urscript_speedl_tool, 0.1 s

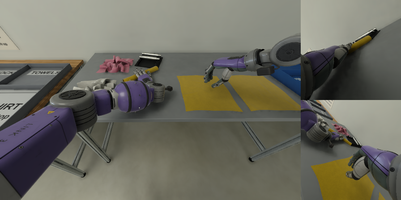R 256 275 372, -10 99 14, -57 -17 81, 19, tips 15 30 124, 21 64 125, 4 63 125, -13 64 122. L -33 415 530, -17 84 52, 40 54 -74, 30, tips 55 -104 75, 27 -143 97, 4 -153 103, -17 -143 99. Base. Head 0 46. Camera 1238, 0 72 70, 100 0 0

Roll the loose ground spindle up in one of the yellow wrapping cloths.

speedl(in_tool([0.000, 0.000, 0.000, 0.00, 0.00, 0.00]), a=5) # right
rq_move(206) # right
set_thumb([0.000, 0.000, 0.000]) # right
set_index([0.000, 0.000, 0.000]) # right
set_middle([0.000, 0.000, 0.000]) # right
set_ring([0.000, 0.000, 0.000]) # right
speedl(in_tool([0.002, -0.042, -0.066, 0.00, 0.00, 0.00]), a=5) # left
rq_move(176) # left
set_thumb([0.000, 0.000, 0.000]) # left
set_index([0.000, 0.000, 0.000]) # left
set_middle([0.000, -0.004, -0.013]) # left
set_ring([0.000, 0.000, 0.000]) # left
set_base([0.000, 0.000, 0.00])
set_head([0.00, 0.00])
